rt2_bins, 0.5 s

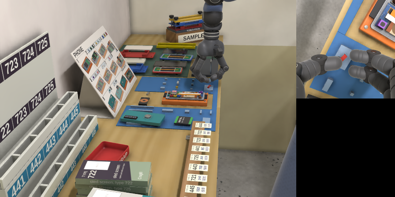R 759 -460 42, -1 4 -100, 51 86 3, 11, tips 0 -17 159, 15 16 160, -15 16 160. Camera -144 774 657, 65 -64 -41, -71 -70 -4

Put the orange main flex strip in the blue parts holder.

0 123 161 133 130 134 191 243 128 128 128 128 128 128 128 128 128
